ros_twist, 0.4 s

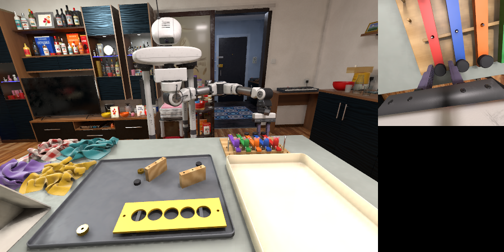R 552 450 37, 15 -5 -99, -24 -97 1, 35. Base. Camera 1324 -145 411, -92 21 -33, 23 97 -4

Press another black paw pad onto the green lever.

twist: {linear: {x: 0.000, y: -0.001, z: 0.035}, angular: {x: 0.00, y: 0.00, z: 0.00}}
gripper: {position: 0.035}
cmd_vel: {linear: {x: 0.000, y: 0.000}, angular: {z: 0.000}}
